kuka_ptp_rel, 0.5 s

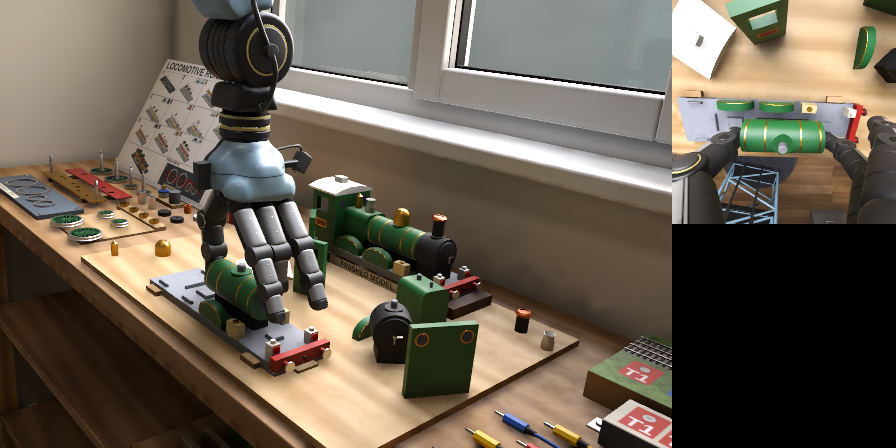R joints 12 29 10 131 -17 20 90, 537 -32 78, 0 -1 -100, 22 -98 2, 100, tips 0 -65 176, 30 112 167, 0 59 178, -30 111 167. Torso joints 478. Camera 260 -745 397, 47 83 -30, 88 -47 7

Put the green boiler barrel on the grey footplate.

PTP_REL {A1 -0.18, A2 0.29, A3 -0.20, A4 0.00, A5 -0.09, A6 -0.31, A7 0.10}
GRIP(105.4)
SET_thumb({thumb_x 0.0, thumb_y -5.6, thumb_z -0.2})
SET_index({index_x 0.0, index_y -0.2, index_z 1.7})
SET_middle({middle_x 0.0, middle_y 8.5, middle_z 0.1})
SET_ring({ring_x 0.0, ring_y 0.7, ring_z -0.6})
